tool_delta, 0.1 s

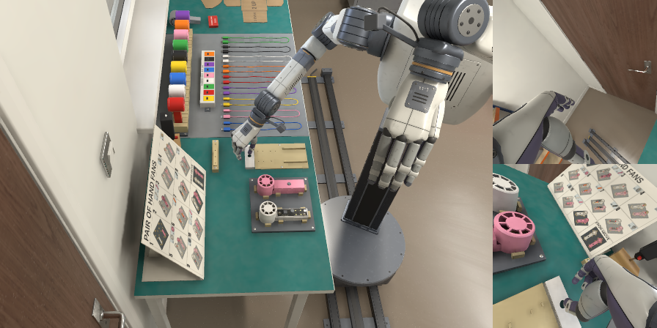R 26 1303 1018, 0 100 0, -79 0 -61, 17, tips 15 24 124, 15 69 125, 6 44 75, -10 40 66, -21 39 60. L 243 568 453, 0 100 0, 41 0 91, 96, tips 15 12 123, 21 -106 124, 4 -106 125, -13 -107 122, -28 -104 102. Base. Camera 1342, 2 80 60, 100 -2 0

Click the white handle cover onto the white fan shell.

R499501512500500500499t500500500i500500499m500500500r500500500l500501499 L500500500 B500500500
